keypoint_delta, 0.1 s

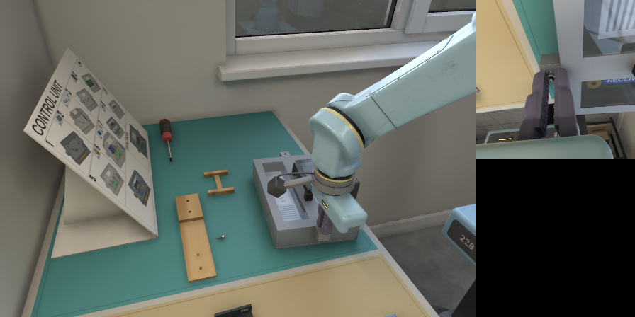R 156 427 421, 1 100 0, -25 0 97, 7. Base. Camera 495, 0 57 82, 100 -1 0

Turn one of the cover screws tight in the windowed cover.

R502501499489500508509500495 B500500500
